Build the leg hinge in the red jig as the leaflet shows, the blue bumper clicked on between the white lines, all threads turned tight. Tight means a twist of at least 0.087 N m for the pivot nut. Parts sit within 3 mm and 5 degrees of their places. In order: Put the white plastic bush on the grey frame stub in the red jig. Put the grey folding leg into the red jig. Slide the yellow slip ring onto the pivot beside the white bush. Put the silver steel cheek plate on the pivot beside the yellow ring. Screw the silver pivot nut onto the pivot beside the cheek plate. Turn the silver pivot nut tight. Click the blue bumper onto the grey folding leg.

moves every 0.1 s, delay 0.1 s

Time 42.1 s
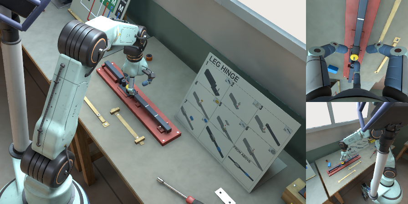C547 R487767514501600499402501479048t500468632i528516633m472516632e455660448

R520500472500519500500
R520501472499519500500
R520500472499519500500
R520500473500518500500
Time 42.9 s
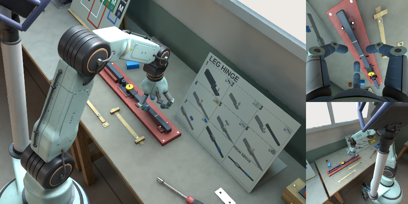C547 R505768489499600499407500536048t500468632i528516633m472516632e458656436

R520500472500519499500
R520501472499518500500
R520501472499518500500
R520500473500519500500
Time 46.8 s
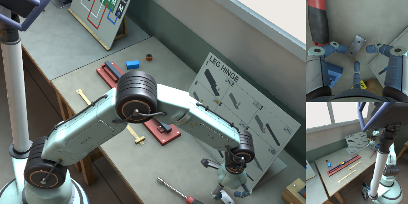C547 R565787408500600500581500558048t500468632i528516633m472516632e493675413

R502515499
R501511499
R500509500
R500506500
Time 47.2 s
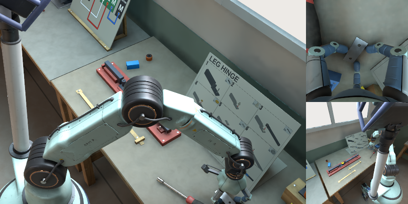C547 R565792408500600500582500558048t500468632i528516633m472516632e495677413

R500503500
Rm500501501
Ri500501501
Rt500505500i496498501m504498501
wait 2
Rt500506501i496498501m504498501
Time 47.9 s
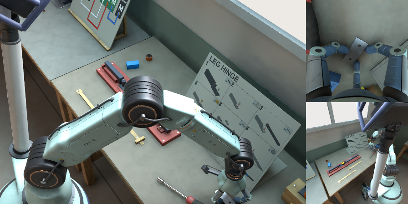C547 R565792408501600500582500558042t500471632i526514632m474514632e495677413

Rt500501500i496498500m504498500
Ri500500501
Ri501500500m504497500
Rm501498500
Rt500502499i497498499m502498499
Rt500504498i495497498m503497498
hold
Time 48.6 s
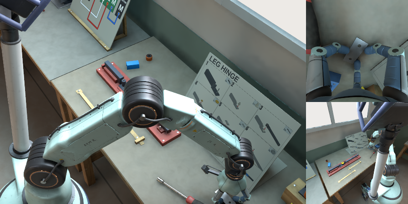C547 R565792408501600500581500558038t500472632i523514632m478513632e495677413

Rt500504499
Ri498497499
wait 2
R500497500
R500493500
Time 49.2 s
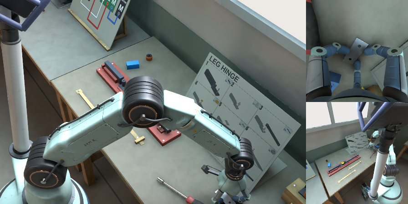C547 R565792408500600500581500558036t500472632i521514631m479514631e496677413

R500490500i499496499
R500487500500499500500
R500482500500496500500
R500477500500492500500
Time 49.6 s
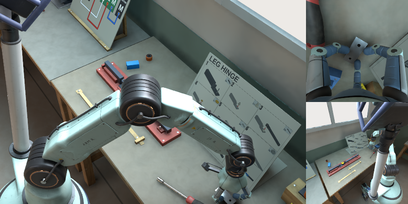C547 R565787408500600500581500559035t500472633i521513632m480513631e494676413

R500471500500487500500m501496499
R500466500500483500500
R497469503500481501500
R494474508500481501500
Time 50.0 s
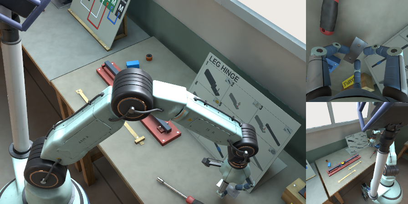C547 R565774408501600500566500575035t500472633i521513632m479513631e489671413

R489483515500482500500
R483490521500481500500
R480496525500481501500t500505497m500497499
R479499526500482501500
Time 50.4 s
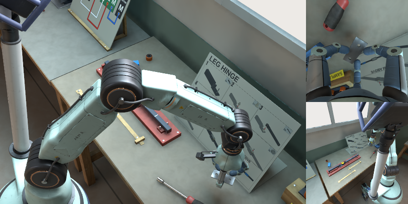C547 R558767417500600499539501592035t500472633i521513632m479513632e481664416

R478500527500482500500
R477500528501482500500
R478500528501482501500
R478500528500481501500
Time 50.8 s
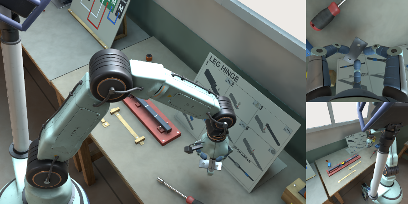C547 R549768427500600500515500599035t500472633i521513632m479513631e476661419

R478500528500481500500
R478500528500482500500
R478500527500482501500
R478500527501482501500
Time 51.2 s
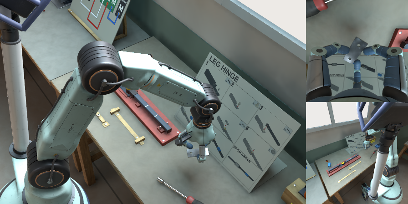C547 R540768440500600499487501599035t500472633i521513632m479513631e470658422

R478500528501482500500
R478500528500482500500
R478500528500481501500i500496500m500497500
R478500528501481501500
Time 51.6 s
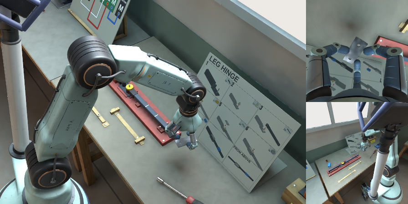C547 R530768452500600499460501592035t500472633i521513632m479513631e464655425

R478500528501482500500
R478499527500482500500
R478499528500481501500
R478500528500481501500
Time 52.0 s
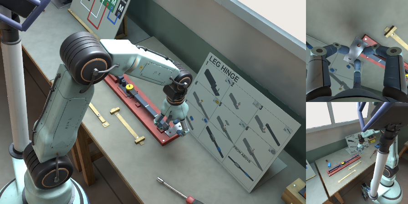C547 R520768464501600499435501576035t500471633i521513632m480513632e461654427

R478501528501482500500
R478500528501482500500
R478499528500481501500
R478500527500481501500
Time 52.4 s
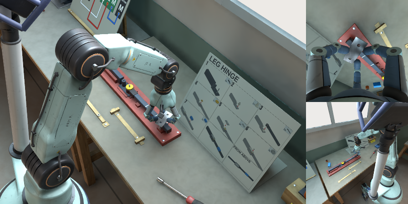C547 R510768477501600499417501555035t500471633i521513632m480513632e458654430

R478500528501481500500
R478500528501482500500
R478500528500482501500
R478500528500482501500
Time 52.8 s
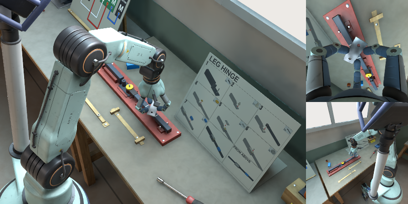C547 R500768489501600499404501529035t500471633i521513632m480513632e456654434

R478500528501482500500
R478500528501481500500
R479500527500481501500
R478500528500482501500
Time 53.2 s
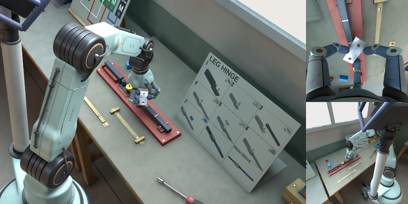C547 R490768502501600499400501501035t500471633i521513632m480513632e455656439

R478500528501482500500
R478500528501482500500
R478500527500482501500
R478500528500481501500
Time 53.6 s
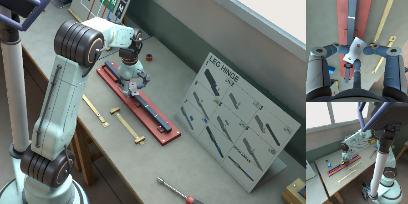C547 R479768516500600499405500470035t500471633i521513632m480513632e453659447

R478501528500482500500
R479502527501483500500
R485505518501486501500
R494506508500490501500
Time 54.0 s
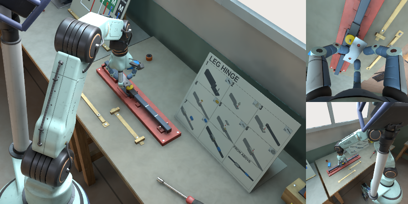C547 R471769526500600499414500449035t500471633i521513632m480513632e451661453

R498503503500495500500
hold
R500500500501500500500
hold
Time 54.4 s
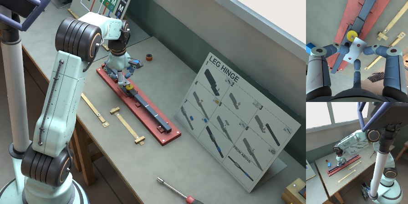C547 R470770527500600500418500443035t500471633i521513632m480513632e451662455

hold
hold
hold
R506504504502500496500
R511508508503499492500
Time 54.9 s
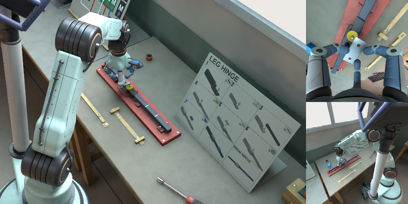C547 R471770527501600500418501443035t500471633i521513632m480513632e451662455

R509509506502499494500
R504509503
R501508500
R501508500
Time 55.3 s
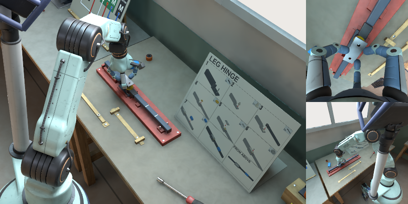C547 R474774530508600503419508442035t500471633i521513632m480513632e451664457

R500509500
R500509500
hold
hold
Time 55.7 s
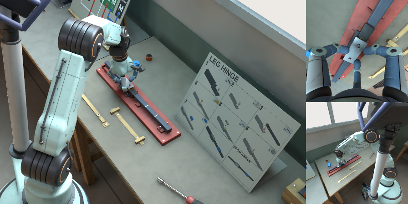C547 R474778530508600503419508442035t500471633i521513632m479513632e452665459

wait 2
Rt500504498i500497499
Rt500501500i500499500m500499500
Rt500499500i501501500m499501500
Rt500497500i503502500m497502500
Rt500495500i504503500m496503500
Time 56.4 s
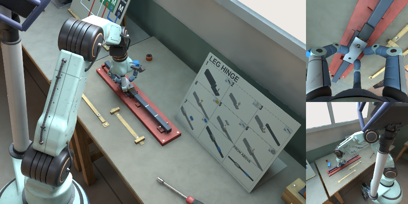C547 R474778530508600503419508442036t500471633i521513632m479513632e452665459

Rt500497500i505502500m495502500
Rt500500499
hold
Rt500501500
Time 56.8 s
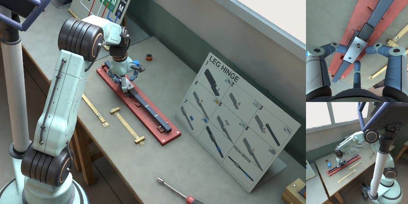C547 R474778530508600503419508442045t500468633i526515632m475515632e452665459

hold
hold
R500489500500501500500t500510500i496498500m504498500
R499478498500502500500i492495500
R492475489500506500500t500506500i496498500
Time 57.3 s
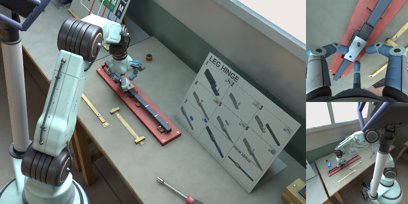C547 R474775530508600503418508443040t500473633i525515632m475515632e452664458

R484479479499510501500t500503500i496498500m504498500
R476488470499511502500t500502500i497498500m504498500
R471496463499512502500t500502500m504498500
R469500460499512502500t500499499i498499499m501499499
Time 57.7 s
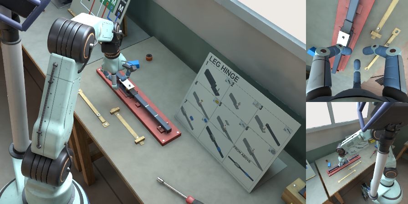C547 R466767519506600501411506456029t500478633i520511632m480512632e448658449

R469502461499512503500t500502498i495497498m504497498
R471509463499513503500t500500499i499499500m501499500
R474517467500513503500t500502499i496498498m503498499
R483524478500512502500t500498501i501501501m498501501
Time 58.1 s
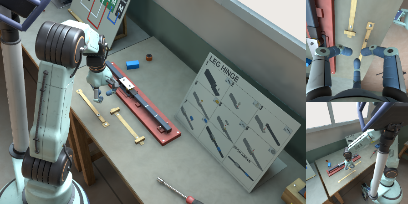C547 R452771501503600500403503476024t500479631i517509632m482510631e444651435

R491527488499510502500t500500501i502501501m499500501
R496523495499507502500
R499516499500504501500m500500501
R500509499
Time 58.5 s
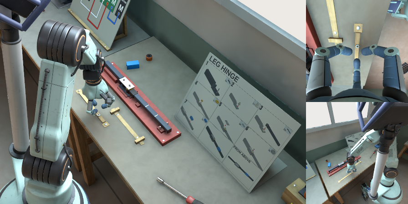C547 R449781497500600500401500487026t500479632i518510632m481510632e445653440

hold
R500500500
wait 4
R500508501500502501500
R499516501
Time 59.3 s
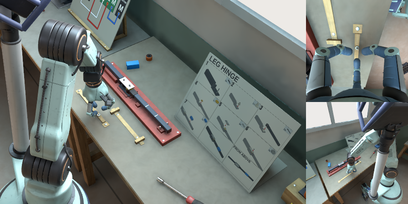C547 R449782497500600500401500487026t500479632i518510632m482510632e445653441

R499515501500501500500
R500510500
R500508500
R500507500
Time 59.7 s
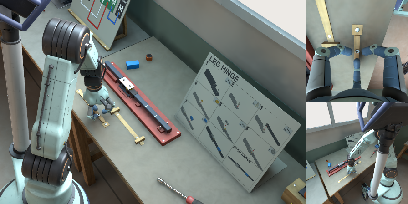C547 R449788498500600500401500489026t500479632i518510632m482510633e446655445

hold
hold
hold
Rt500505500i496498500m504498500
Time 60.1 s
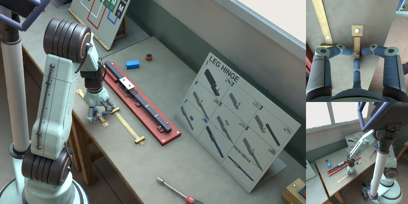C547 R449789498500600500401500489026t500479632i518510632m482510632e446656447

hold
Ri496498500m504498500
Rt500504500i496498500m504497500
Ri496498500m504497500
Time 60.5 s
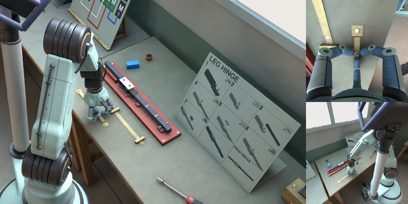C547 R449789498500600500401500489016t500484632i514508632m486508633e446656447

Rt500503500i496498500m504497500
Rt500504500i496498500m505498500
Rt500504500i496498500m505498500
Rt500504500i496497500m505498500
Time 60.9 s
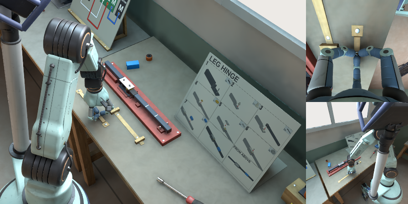C547 R449789498500600500401500489007t500488632i510506633m490506633e446656447

Rt500504500i496497500m505497500
Rt500500499i498499499m502499499
Rt500502498i496497496m504497496
Rt500503497i495497495m505497495
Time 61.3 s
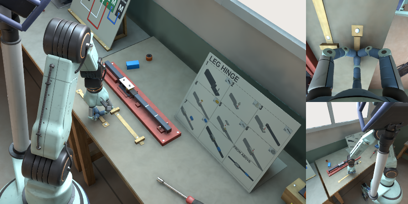C547 R449789498500600500401500489004t500490633i509505634m492505634e446656446

R500501500
hold
hold
R500496500
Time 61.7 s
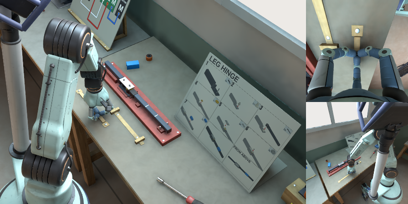C547 R449789498500600500401500489004t500489633i509505633m492505633e446656447

R500491500
R500485500500498500500
R500480500500495500500
R501473500500489500500
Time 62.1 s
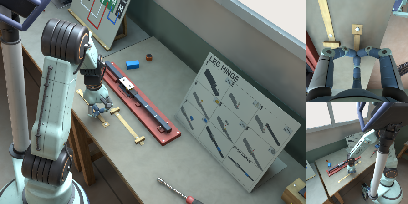C547 R449784498500600500401500487004t500489633i509505633m492505633e445655444

R502467501500484500500
R506469506500482501500
R512477512500482501500
R519488519500481500500
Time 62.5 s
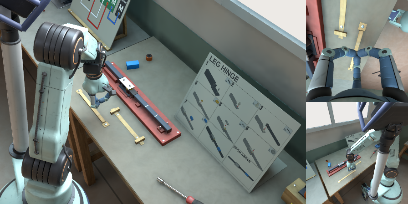C547 R451770500499600500408500461004t500489633i509505633m492505633e444651435

R524496524500481500500
R526499526500482500500
R528500528500482500500
R528500528500482500500
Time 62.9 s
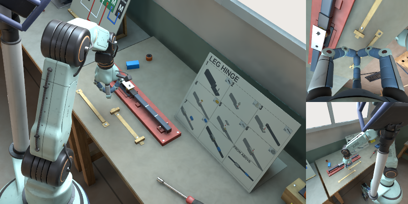C547 R463769511499600500423499437004t500489633i509505633m492505633e448655443

R528500528500482500500
R529501528501482499500
R527501526501483499500
R519503519500486500500
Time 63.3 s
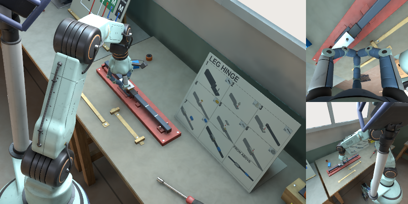C547 R474769522500600500440500420004t500489633i509505633m492505633e451660451

R510504511500490500500
R504503504
R501501501501499499500
hold
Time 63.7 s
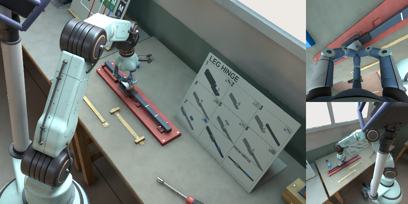C547 R478771526500600499450499413004t500489633i509505633m492505633e454664456

hold
hold
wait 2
R501505499
R502509499
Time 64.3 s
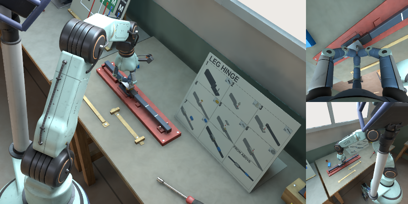C547 R478771526500600500450500413004t500489633i509505633m492505633e454664456

R502509500500499501500
R501506500
R500504500500500500500
R500504500
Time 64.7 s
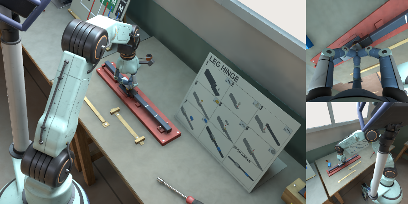C547 R479774526499600500451500413004t500489633i509505633m492505633e455665457

R500504500
R499504500
hold
hold
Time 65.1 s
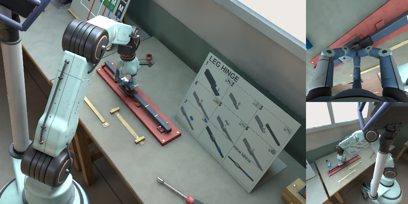C547 R479776526500600500451500413004t500489633i509505633m492504633e455665457

R499501500500522500500t500505496i492497494m506497495
R499501500500544500500i492496494m507496495
R499501499500552500500
R499501499500552500500
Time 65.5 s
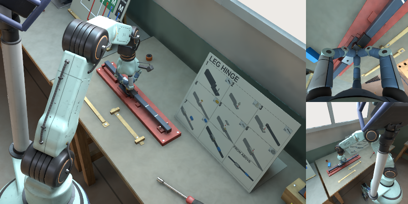C547 R479776526499600500414500449004t500489632i509505633m492504633e455665457

R500501499499552500500
R500501499499552500500
R499501499499553499500t500506496
R499501499500552499500
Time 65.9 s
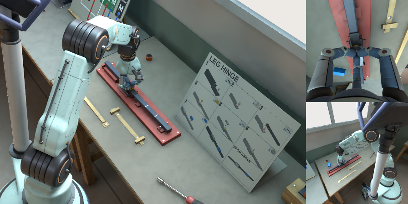C547 R479776527500600500401500514004t500489632i509505633m492504633e455665457

R499501499500552500500
R499501499500552500500
R499501499499552500500
R499501498499552500500
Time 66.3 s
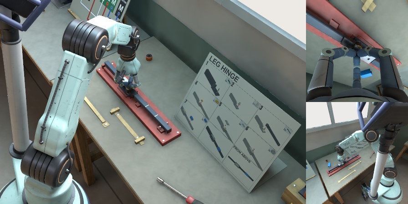C547 R479776527500600500448500586004t500489632i509505633m492504633e455665457

R499501499500553500500
R499501499500553500500
R498501499500552500500
R498501499500552500500
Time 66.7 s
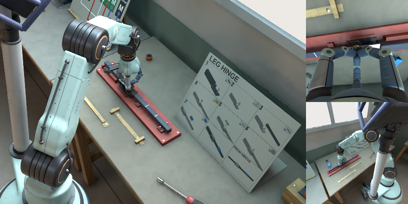C547 R479776526500600500524500597004t500489632i509505633m492505633e455665457

R498501499499553500500
R498501500499552500500
R498501500500552500500
R498501500500552500500
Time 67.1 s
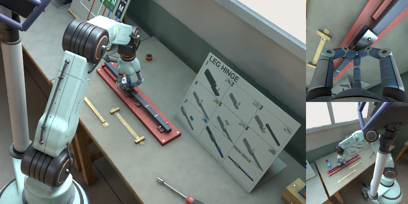C547 R479776526500600500581500559004t500490632i509505633m491505633e455665457

R498501500500552500500
R498501500500553500500
R498501500500553500500
R499501500499553499500
